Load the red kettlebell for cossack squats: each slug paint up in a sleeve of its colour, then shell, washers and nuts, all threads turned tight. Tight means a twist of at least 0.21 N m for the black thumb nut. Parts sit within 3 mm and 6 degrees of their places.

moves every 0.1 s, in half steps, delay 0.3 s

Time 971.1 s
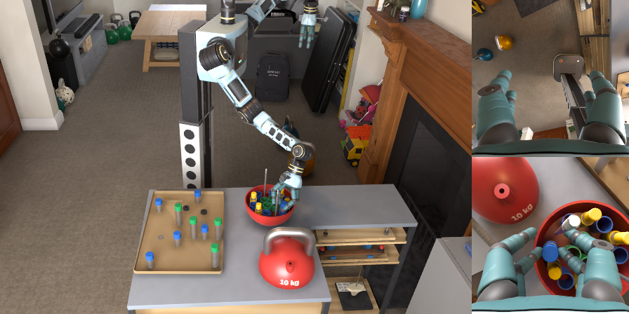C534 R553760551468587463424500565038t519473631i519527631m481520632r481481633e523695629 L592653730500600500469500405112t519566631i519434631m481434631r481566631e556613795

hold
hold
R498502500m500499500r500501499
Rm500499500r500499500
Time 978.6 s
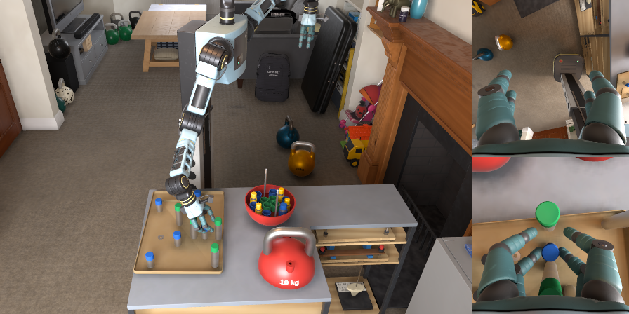C534 R480769533548587496492500400038t519473631i519527631m481519632r481480632e460700609 L592653729500600500469500405112t519566631i519434631m481434631r481566631e556613795

R500396500
R498398500
R498408500
R498424502
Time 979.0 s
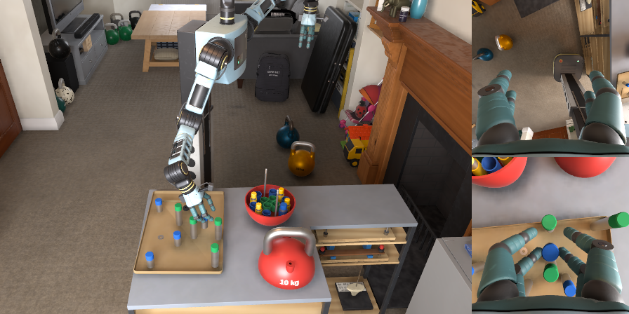C534 R480753533548587496491500400038t519473631i519527631m481519632r481480632e457700612 L592653729500600500469500405112t519566631i519434631m481434631r481566631e556613795

R498448502
hold
R498488502500500500500
hold
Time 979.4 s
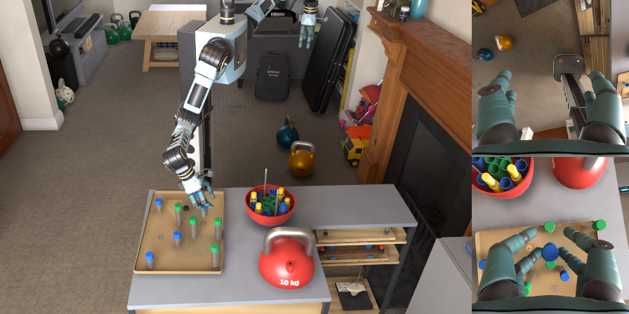C534 R480741533548587496491500400038t519473631i519527631m481519632r481480632e456699611 L592653729500600500469500405112t519566631i519434631m481434631r481566631e556613795

R498498502
hold
hold
B500500501
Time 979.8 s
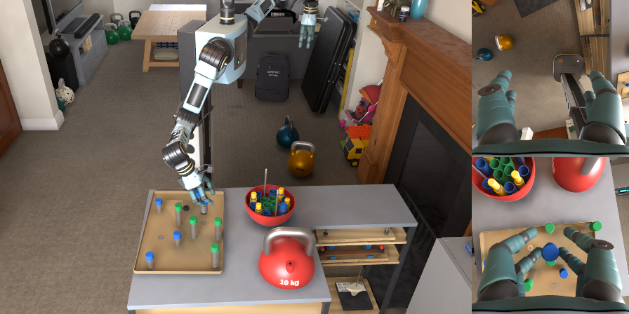C534 R480738533548587496492500400038t519473631i519527631m481519632r481480632e455699611 L592653729500600500469500405112t519566631i519434631m481434631r481566631e556613795

B503499510
B508497527
B513495546
B516493558
R504500499 B518493563
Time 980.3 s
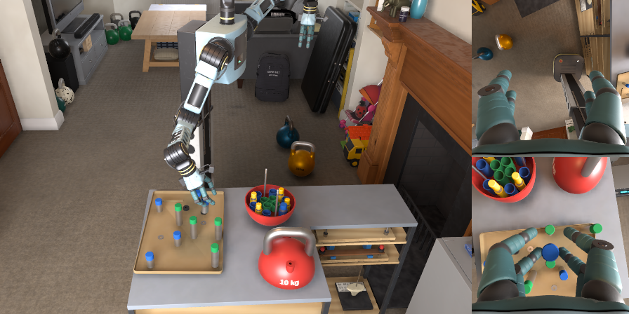C534 R483738533549587497493500400038t519473631i519527631m481519632r481480632e456699611 L592653731500600500471500404112t519566631i519434631m481434631r481566631e555613796

B517493560
B514495550
B509496533
hold
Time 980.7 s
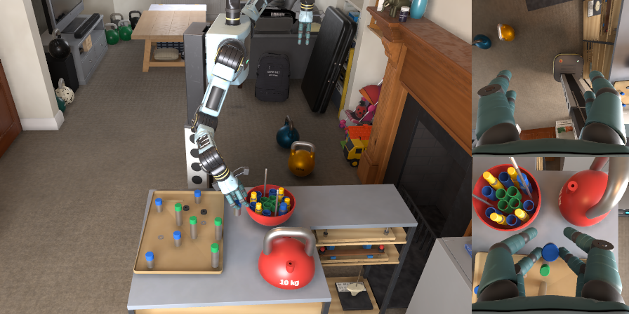C534 R516738530548587505510500401038t519473631i519527631m481519632r481480632e474699603 L590653744500600500487500401112t519566631i519434631m481434631r481566631e544613801

hold
hold
hold
hold
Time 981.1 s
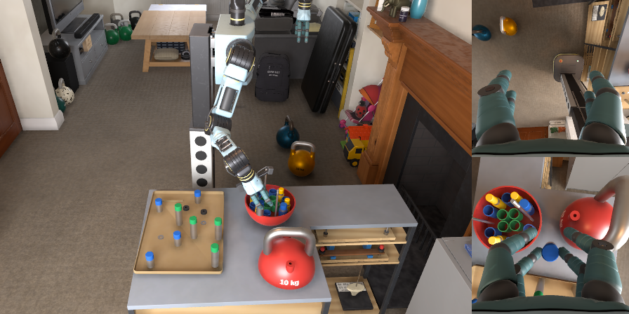C534 R531738531548587509518500402038t519473631i519527631m481519632r481480632e487699600 L588653750500600500495500400112t519566631i519434631m481434631r481566631e536613804

R500494502
R498478502
R496462503
R496462501
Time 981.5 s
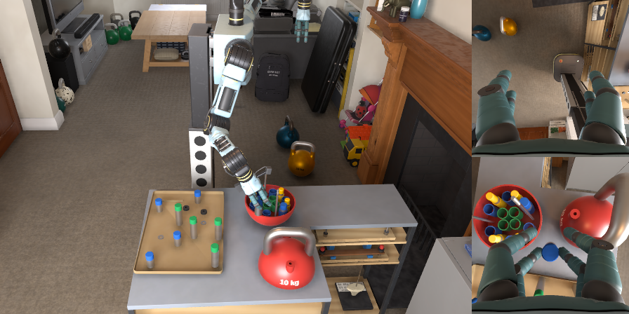C534 R531738531548587509518500402038t519473631i519527631m481519632r481480632e487699600 L588653750500600500495500400112t519566631i519434631m481434631r481566631e536613804

hold
hold
hold
hold
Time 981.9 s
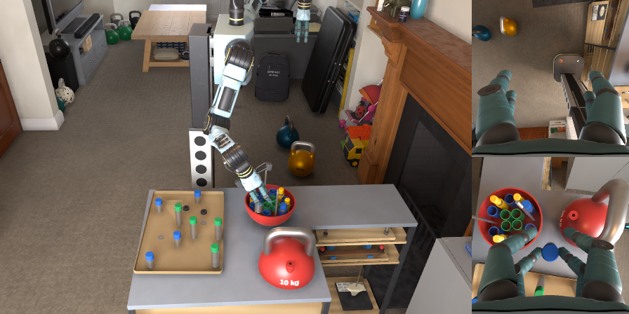C534 R531733531548587508518500402038t519473631i519527631m481519632r481480632e486699600 L588653750500600500495500400112t519566631i519434631m481434631r481566631e536613804

hold
B504500500
B514501500
L500500502 B524502499
B528502499
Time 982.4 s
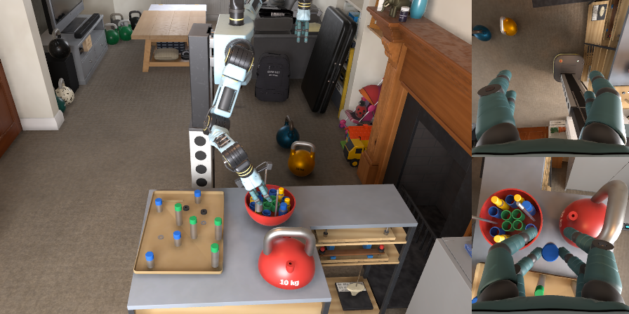C534 R531733531548587509518500402038t519473631i519527631m481519632r481480632e486699599 L588653750500600500495500400112t519566631i519434631m481434631r481566631e536613804

B520501499
hold
hold
hold
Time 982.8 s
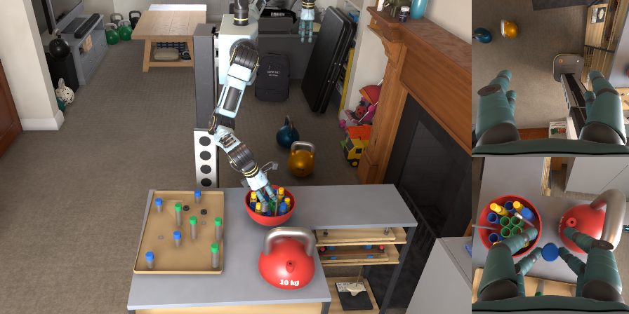C534 R540733531548587509518500402038t519473631i519527631m481519632r481480632e496699599 L598653750500600500495500400112t519566631i519434631m481434631r481566631e547613804

hold
hold
hold
hold
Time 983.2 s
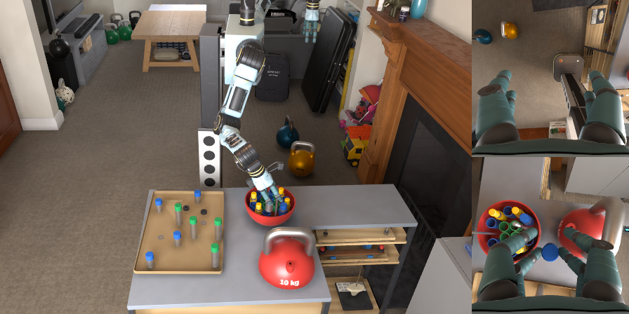C534 R540733531548587509518500402038t519473631i519527631m481519632r481480632e496698599 L597652750500600500495500400112t519566631i519434631m481434631r481566631e546613804

hold
hold
hold
hold
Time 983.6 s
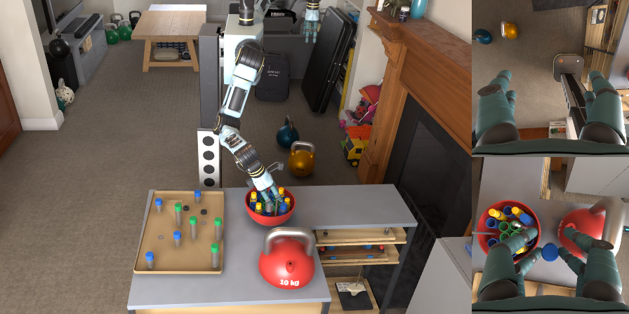C534 R541733531548588509517500402038t519473631i519527631m481519632r481480632e496699599 L599653750500600500495500400112t519566631i519434631m481434631r481566631e547613804

R500498502
hold
R498494502
R496478501
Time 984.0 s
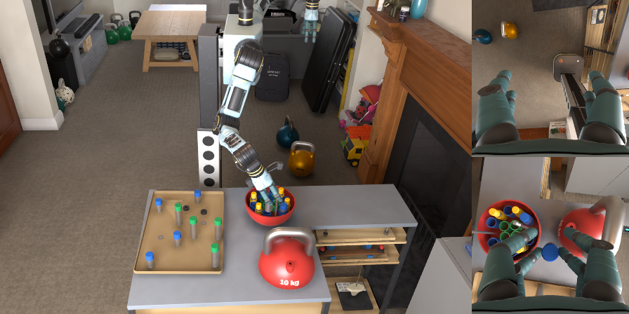C534 R540733531548587509517500402038t519473631i519527631m481519632r481480632e496699599 L598653750500600500495500400112t519566631i519434631m481434631r481566631e547613804

R496462501e488492492
R498462500e486490490
hold
hold
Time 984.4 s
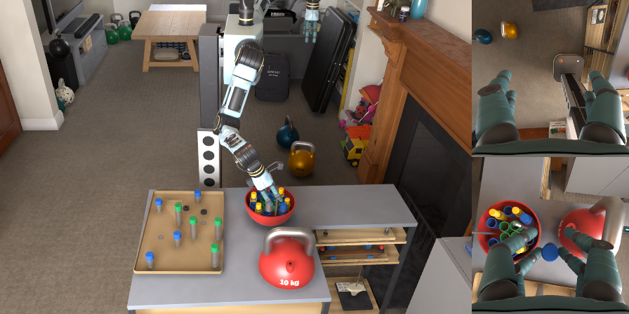C534 R540732531548587509517500402038t519473631i519527631m481519632r481480632e496698599 L598653750500600500495500400112t519566631i519434631m481434631r481566631e547613804

hold
hold
B500500499
B501502490
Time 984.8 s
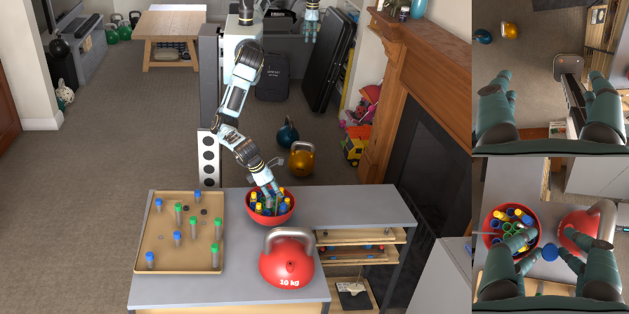C534 R540728531548587509517500402038t519473631i519527631m481519632r481480632e494697598 L598653750500600500495500400112t519566631i519434631m481434631r481566631e547613804

B503506473
B506511454
R499496504 B508513441
B508514437
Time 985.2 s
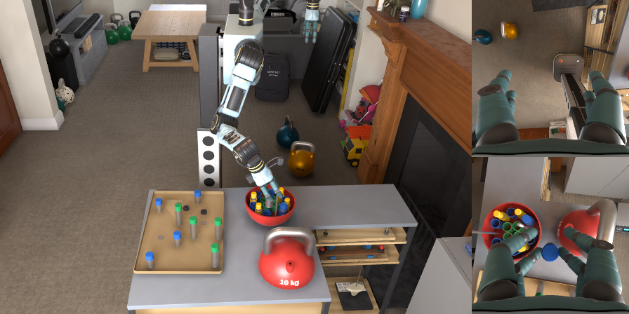C534 R538728531548587508516500401038t519473631i519527631m481519632r481480632e492697599 L600653748500600500493500400112t519566631i519434631m481434631r481566631e551613803

B507513441
B506511452
B504507469
hold
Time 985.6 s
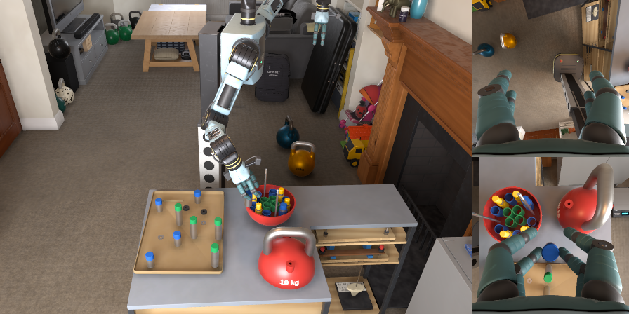C534 R515728533549587500499500400038t519473631i519527631m481519632r481480632e481697608 L612653737500600500477500403112t519566631i519434631m481434631r481566631e574613799

hold
hold
hold
hold
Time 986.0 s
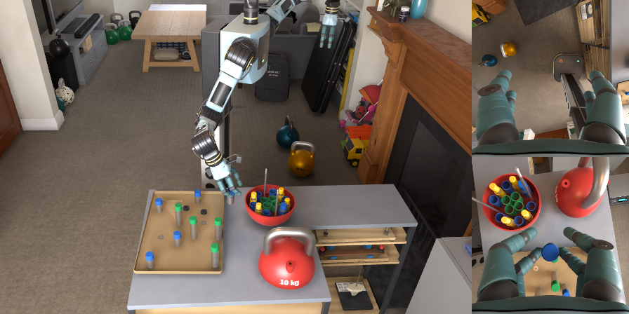C534 R505728535548587496492500400038t519473631i519527631m481519632r481480632e478697611 L617653731500600500469500405112t519566631i519434631m481434631r481566631e581613796

R498478502e485492497
R498462502e475484495
R498462502e475484495
R498474502e483488497
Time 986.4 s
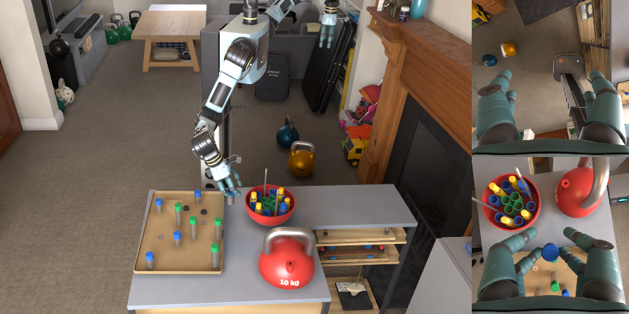C534 R505728534548587496492500400038t519473631i519527631m481519632r481480632e477697611 L617653731500600500469500405112t519566631i519434631m481434631r481566631e581613796

hold
hold
hold
hold
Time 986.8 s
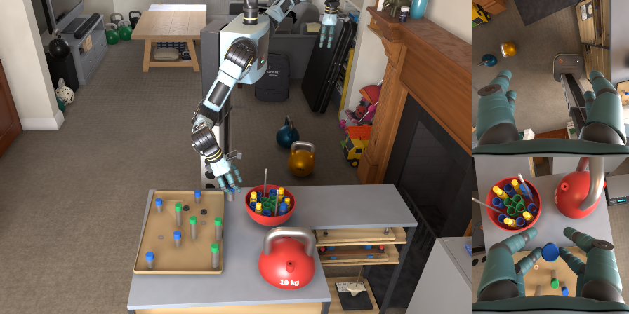C534 R505723534548587496492500400038t519473631i519527631m481519632r481480632e474695610 L617653731500600500469500405112t519566631i519434631m481434631r481566631e581613796

hold
hold
R498496502
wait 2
R498492502 L498494502
R498478502e500482500 L498482502e500482500
R498460502e500464500 L498464502e500464500
R498442502e500448500 L498446502e500448500
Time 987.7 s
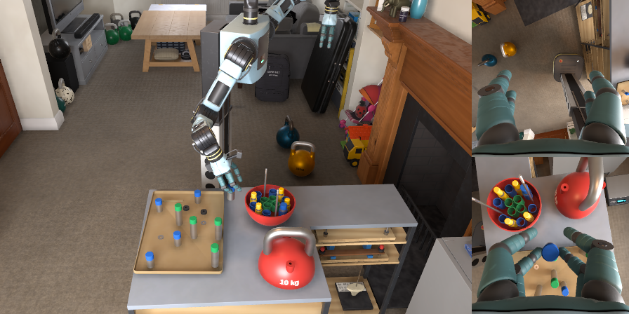C534 R505723534548587496492500400038t519473631i519527631m481519632r481480632e474695610 L617653731500600500469500405112t519566631i519434631m481434631r481566631e581613796

R498434502e498442500 L499436504e500442500
R498432502e498442498 L499434504e500440498
R498442502e498444500 L498442502e500444500
R498458502e501452504 L498460502e500454502
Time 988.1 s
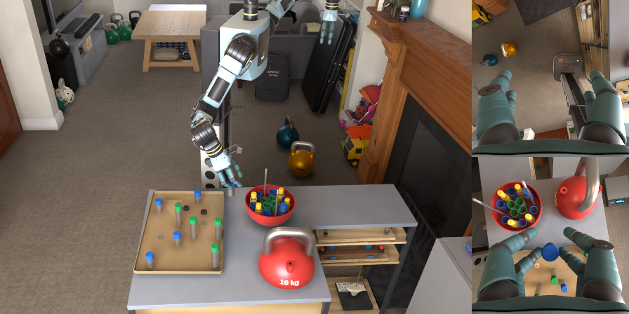C534 R505717534548587496492500400038t519473631i519527631m481519632r481480632e474691610 L617647731500600500469500405112t519566631i519434631m481434631r481566631e581609796

hold
hold
hold
hold
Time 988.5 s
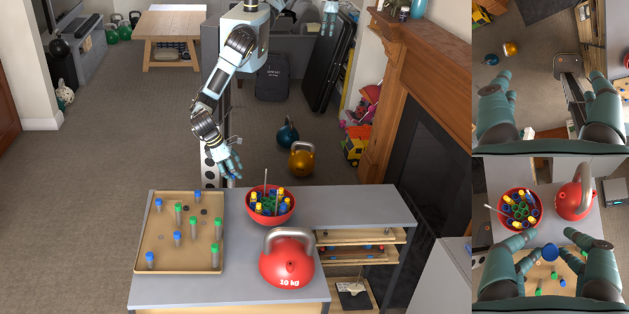C534 R505708534548587496492500400038t519473631i519527631m481519632r481480632e474682610 L617638731500600500469500405112t519566631i519434631m481434631r481566631e581600796

R512500510500482500500e482486493
R528506517500462500500e464470484
R548514527500438500500e462460471
R562518535500422500500e474460458
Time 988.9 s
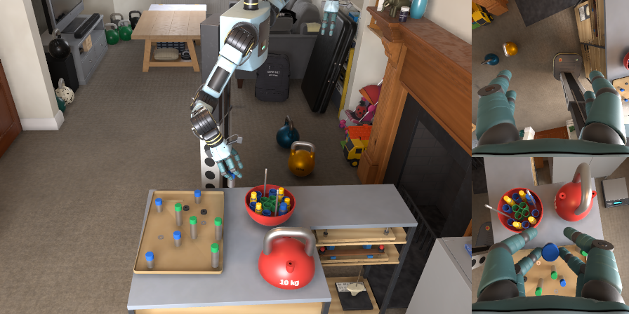C534 R505708535549587497493500400038t519473631i519527631m481519632r481480632e474680610 L617638731500600500469500405112t519566631i519434631m481434631r481566631e581598796

R569520540500412500500e481456445
R571522541500406500500e496458438
R571522541500404500500e510462433
R569522542500404500500e515456428
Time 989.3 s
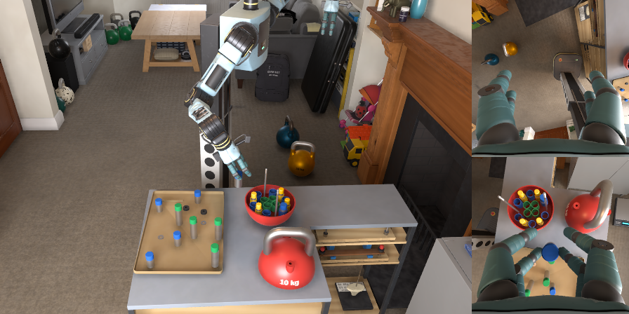C534 R514711540546588515531500405038t519473631i519527631m481519632r481480632e469674604 L617638731500600500469500405112t519566631i519434631m481434631r481566631e581598796

R565522545500404500500e523458428
R560522548500404500500e530462433
R554522551500404500500e537468440
R549520554500404500500e537460438
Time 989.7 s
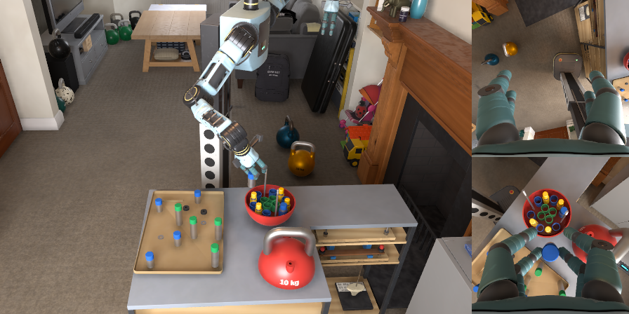C534 R526715547532588536575500433038t519473631i519527631m481519632r481480632e470667593 L617638731500600500469500405112t519566631i519434631m481434631r481566631e581598796

R543520557500404498500e538460444
R538520562500404500500e540466452
R533522567500404500500e543476459
R530522570500404500500
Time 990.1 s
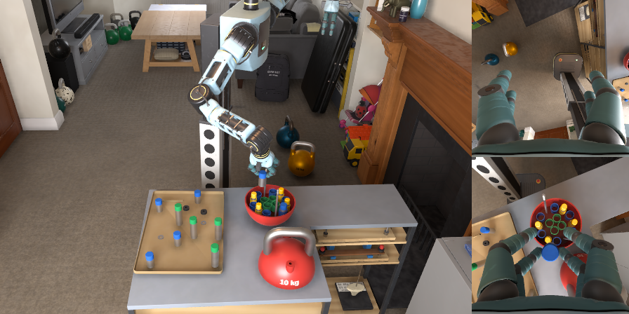C534 R534719555509588547598501481038t519473631i519527631m481519632r481480632e476661584 L617638731500600500469500405112t519566631i519434631m481434631r481566631e581598796

R524522573502404500500
R522520573502406498500
R521520575500406498500
R521520575500406498500e546498483
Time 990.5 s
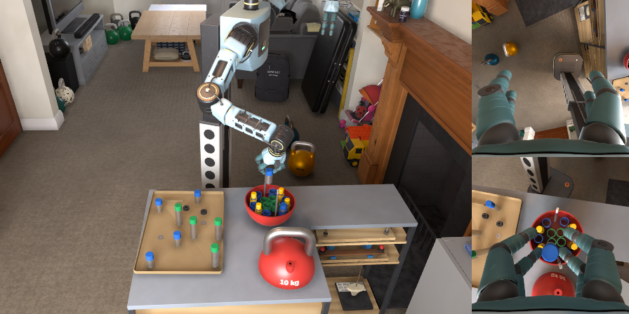C534 R539724566483587545594501534038t519473631i519527631m481519632r481480632e483658578 L617638731500600500469500405112t519566631i519434631m481434631r481566631e581598796

R521520575500406500500e549506489
R519522570500410500500
R516532554500430500500
R511542537502452500500
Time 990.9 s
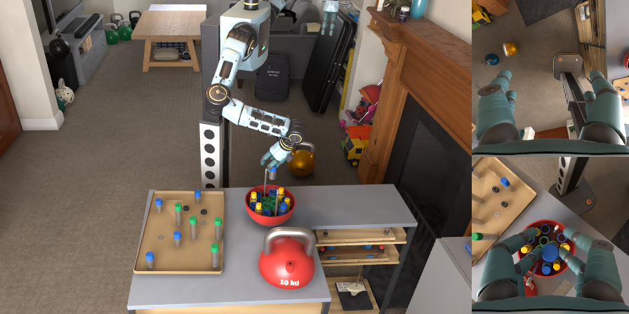C534 R541727576465588533569501572038t519473631i519527631m481519632r481480632e488658576 L617638731500600500469500405112t519566631i519434631m481434631r481566631e581598796

R506538521
R500526510502490498500
hold
R498504502
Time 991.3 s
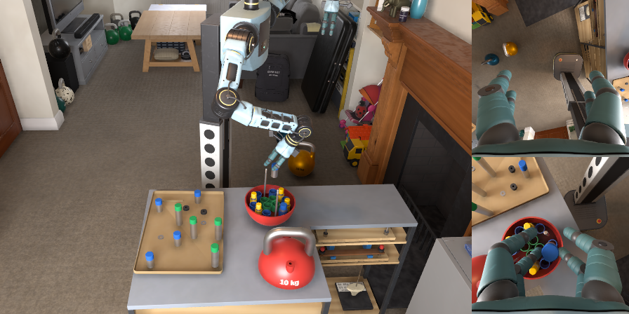C534 R544734584454587517536501593038t519473631i519527631m481519632r481480632e496663577 L617638731500600500469500405112t519566631i519434631m481434631r481566631e581598797

hold
hold
hold
R498490500500492500500
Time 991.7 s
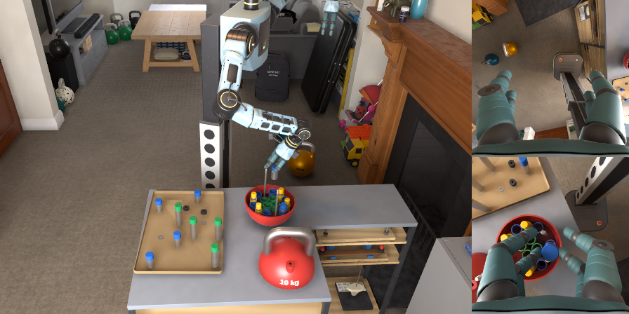C534 R544735584454587517535500594038t519473631i519527631m481519632r481480632e496663577 L617638731500600500469500405112t519566631i519434631m481434631r481566631e581598797

R498486498500482500500
R497504496498462500500
R497530496500444498500
R499552496500432500500
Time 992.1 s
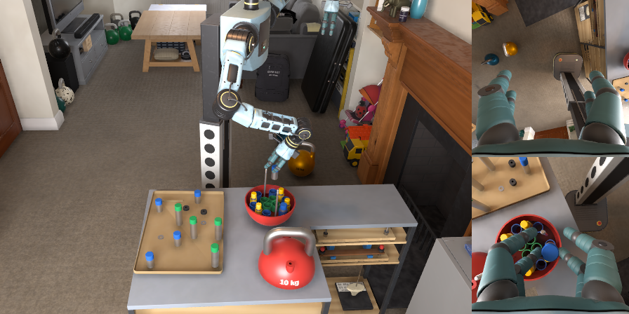C534 R544735584454587515532500595038t519473631i519527631m481519632r481480632e496663577 L617638731500600500469500405112t519566631i519434631m481434631r481566631e581598797

R499562496500428500500
R499562496500444500500
R500560500500464498500
R498544500
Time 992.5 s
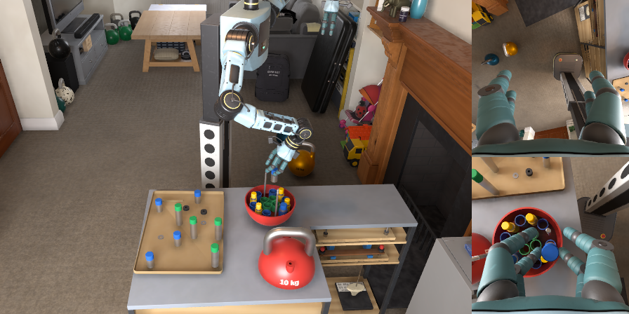C534 R544741583451587500499500600038t519473631i519527631m481519632r481480632e499666578 L617638731500600500469500405112t519566631i519434631m481434631r481566631e581598797

R498528502
R498512500
hold
hold
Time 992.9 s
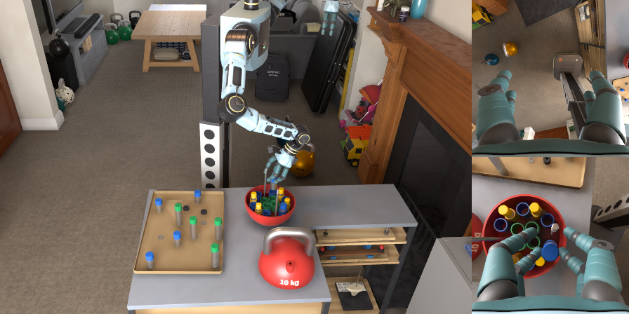C534 R544750583452587492484500599038t519473631i519527631m481519632r481480632e501669580 L617638731500600500469500405112t519566631i519434631m481434631r481566631e581598797

hold
hold
R500502502
R500504502
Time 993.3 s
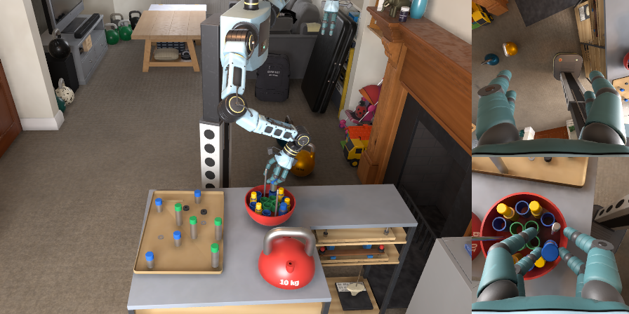C534 R544750583452587492483500599038t519473631i519527631m481519632r481480632e501669580 L617638731500600500469500405112t519566631i519434631m481434631r481566631e581598797

R500506502
hold
R498502500
hold
hold
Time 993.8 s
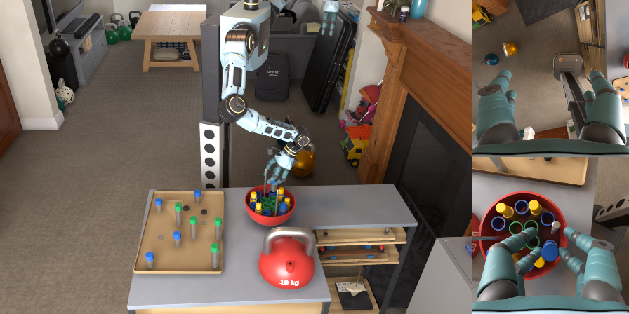C534 R544751583452587492484500599038t519473631i519527631m481519632r481480632e502669581 L617638731500600500469500405112t519566631i519434631m481434631r481566631e581598797

hold
R498502500
R498508500
R498516500
R498520500
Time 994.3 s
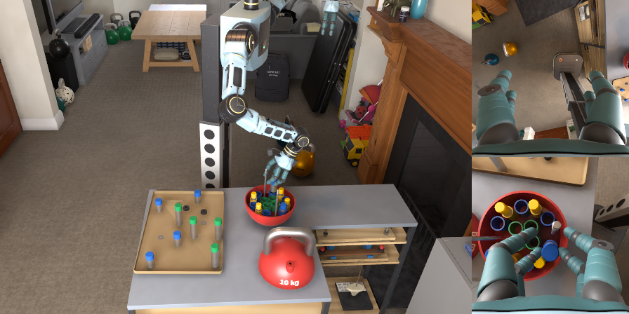C534 R544752583452587492484500599038t519473631i519527631m481519632r481480632e502669581 L617638731500600500469500405112t519566631i519434631m481434631r481566631e581598797

R498526500
R498530502
R498532502
R500530502
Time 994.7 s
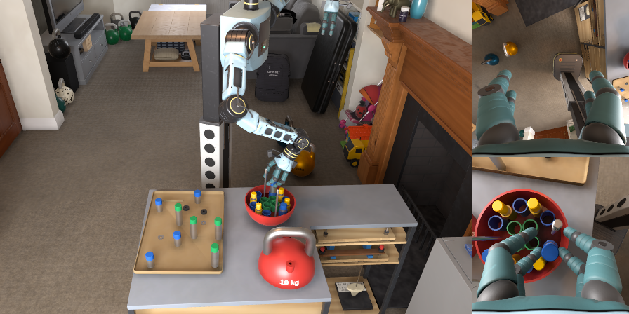C534 R544755582452587492484500599038t519473631i519527631m481519632r481480632e503671582 L617638731500600500469500405112t519566631i519434631m481434631r481566631e581598797

R500520500
R500510500
hold
hold
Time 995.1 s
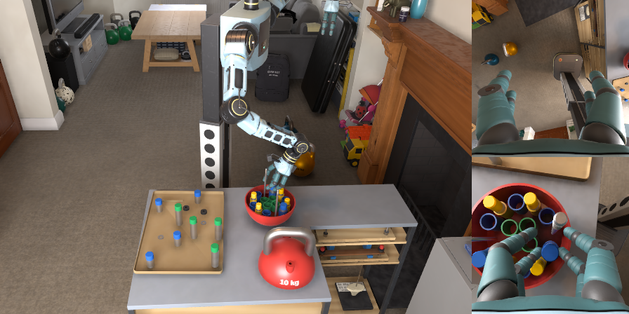C534 R544759583452587492484500599038t519473631i519527631m481519632r481480632e504673584 L617638731500600500469500405112t519566631i519434631m481434631r481566631e581598797

hold
R498500500m500499500r500501500
Rm500499500r500499500
Rt500498500i500502500m500502500r500498500
R498496500t500499500i500501500m500502500r500498500
R498474500t500501500i500501500
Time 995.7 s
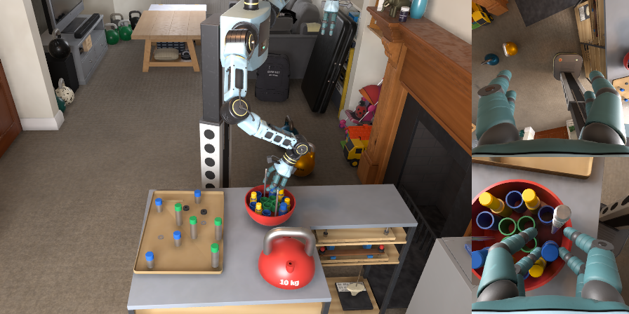C534 R544761583452588492483500599038t519473631i519527631m481520632r481480632e504673584 L617638731500600500469500405112t519566631i519434631m481434631r481566631e581598797

R498444500t500501500i500499500
R498412500m500506499r500494499
R498392500
R494382501m500504499
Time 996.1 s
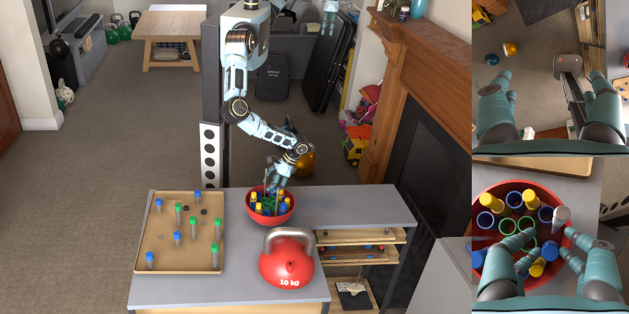C534 R544760583452588492484500599039t519472631i519528631m481522632r481478632e504673584 L617638731500600500469500405112t519566631i519434631m481434631r481566631e581598797

R488378502r500498500
R466384502500498502500
R440400503
R405436504500496502500
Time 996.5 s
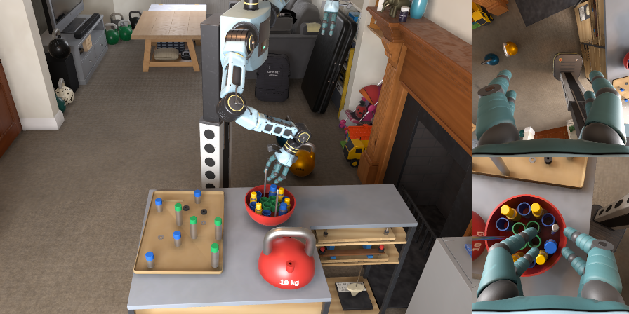C534 R544745583453588492483501599038t519473631i519527631m481527631r481473631e500666578 L617638731500600500469500405112t519566631i519434631m481434631r481566631e581598797

R379474507
R361508510500496502500
R356526511500496502500
R356536511502494502500
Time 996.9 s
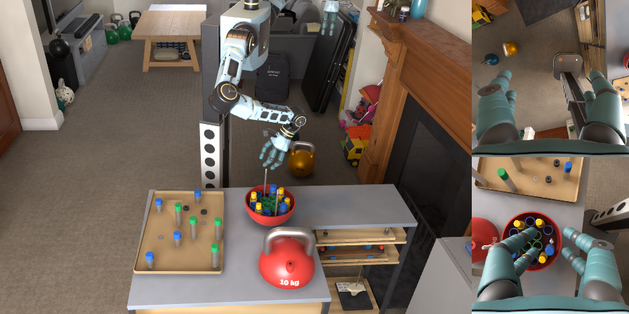C534 R534728583453588490482501598038t519473631i519527631m481527631r481472631e491646570 L617638731500600500469500405112t519566631i519434631m481434631r481566631e581598797

R355538509
R355540509502496502500
R353540510502496502500
R353540510500496502500
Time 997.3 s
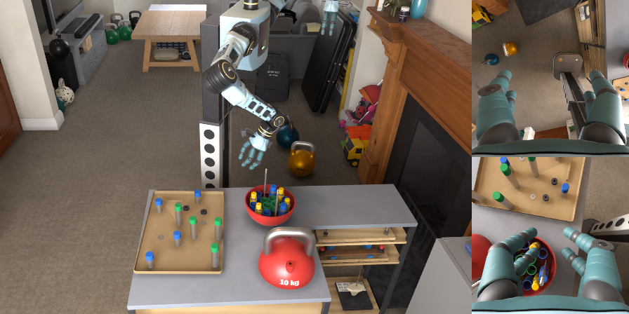C534 R512733584453588489479501598038t519473631i519527631m481527631r481472631e492627566 L617638731500600500469500405112t519566631i519434631m481434631r481566631e581598796

R353540510500494500500
R355540509
R359540511500494500500
R385542508
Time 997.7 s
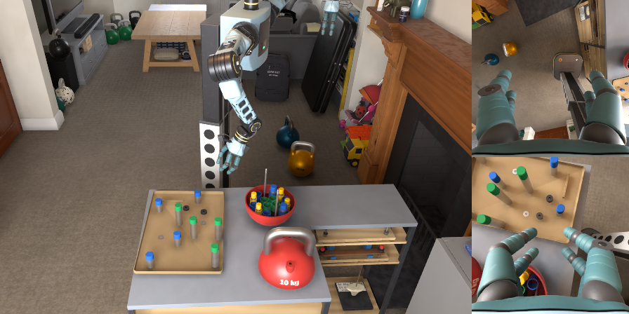C534 R489739585453587488477501597038t519473631i519527631m481527631r481472631e494623565 L617638731500600500469500405112t519566631i519434631m481434631r481566631e581598797

R416544508
R452532505
R476518503
R492506501
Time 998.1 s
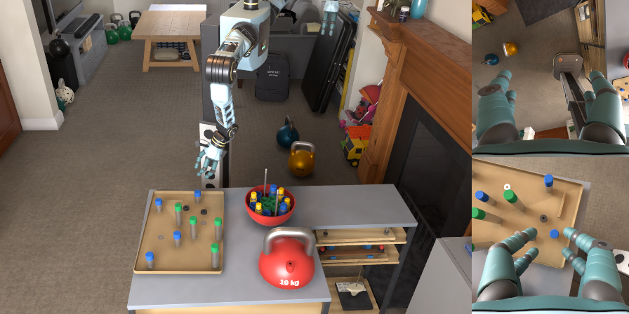C534 R469745586453588487474501597038t519473631i519527631m481527631r481472631e491626566 L617638731500600500469500405112t519566631i519434631m481434631r481566631e581598796

hold
hold
hold
hold
